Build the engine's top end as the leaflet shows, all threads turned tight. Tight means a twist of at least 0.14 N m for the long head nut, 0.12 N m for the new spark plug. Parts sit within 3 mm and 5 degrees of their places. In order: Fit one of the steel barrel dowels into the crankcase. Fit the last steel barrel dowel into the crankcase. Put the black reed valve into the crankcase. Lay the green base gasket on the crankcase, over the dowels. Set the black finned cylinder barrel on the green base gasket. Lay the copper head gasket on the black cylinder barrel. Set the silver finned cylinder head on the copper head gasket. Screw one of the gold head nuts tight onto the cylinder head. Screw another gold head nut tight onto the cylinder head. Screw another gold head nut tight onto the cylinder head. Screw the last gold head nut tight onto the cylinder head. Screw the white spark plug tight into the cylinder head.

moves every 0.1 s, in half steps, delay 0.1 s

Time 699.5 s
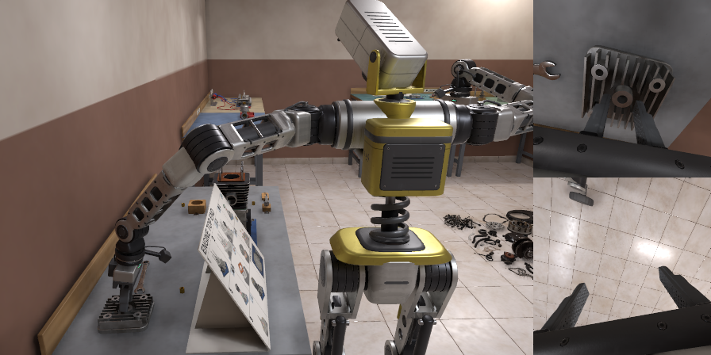C519 R661579593500600501449499586100e700550538 L407662468483598499507500400033e465557456

L497504501
L498510499
L500512500
L502512501
L500510500
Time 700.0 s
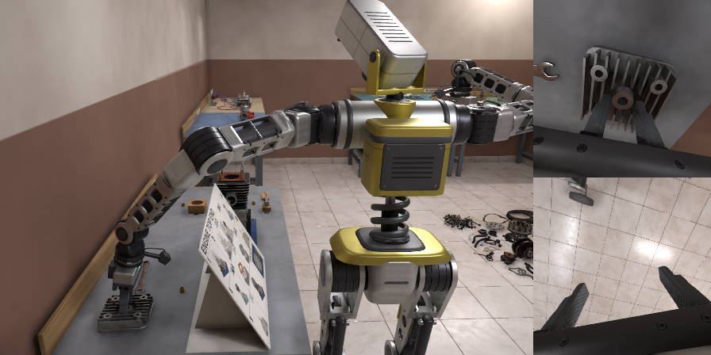C519 R661579593500600501449499586100e700550538 L407664468483598499507500400033e465558456

L500512500
L500512500
L500510500
L500506500
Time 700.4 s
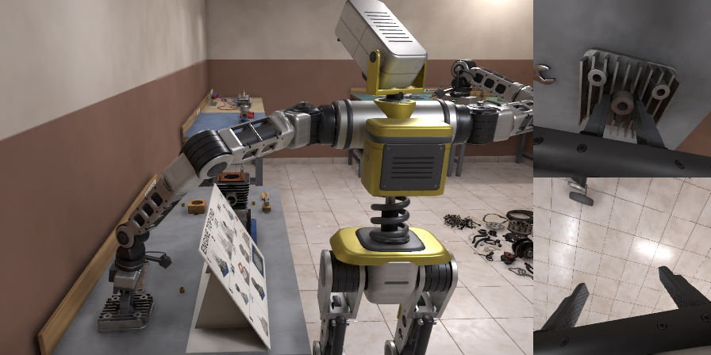C519 R661579593500600501449499586100e700550538 L407667468483598499507500400033e465560457

hold
hold
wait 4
L501500498
hold
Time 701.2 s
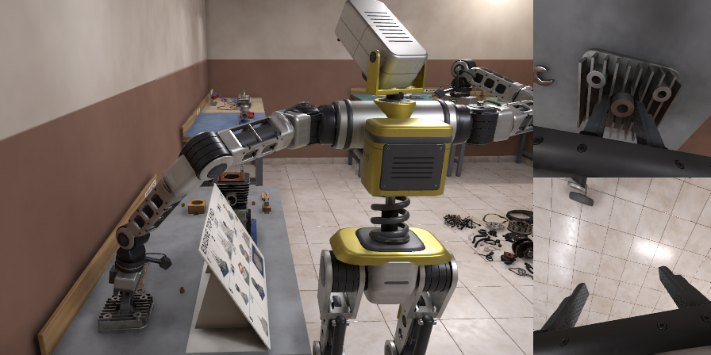C519 R661579593500600501449499586100e700550538 L407667468483598499507500400033e465561457

hold
hold
L500500500500500500467
hold
hold
